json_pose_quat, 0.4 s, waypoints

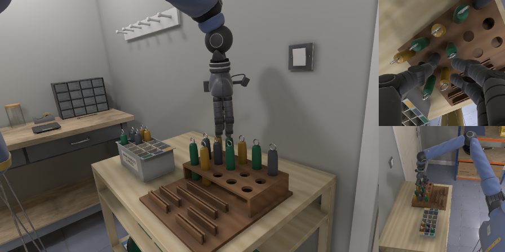R 641 -662 205, 5 7 -100, -74 -67 -8, 29, tips 0 -26 176, 15 25 178, -15 25 178. Base. Camera 67 -1084 432, 68 67 -28, 68 -73 -10
{"arm": {"position": [0.641, -0.662, 0.205], "rotation": [0.041, -0.913, 0.405, -0.011], "gripper": 0.029, "thumb": [0.000, -0.026, 0.176], "index": [0.015, 0.025, 0.178], "middle": [-0.015, 0.025, 0.178]}, "base": [0.000, 0.000, 0.000]}

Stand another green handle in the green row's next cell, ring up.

{"arm": {"position": [0.644, -0.683, 0.203], "rotation": [0.039, -0.913, 0.405, -0.016]}}
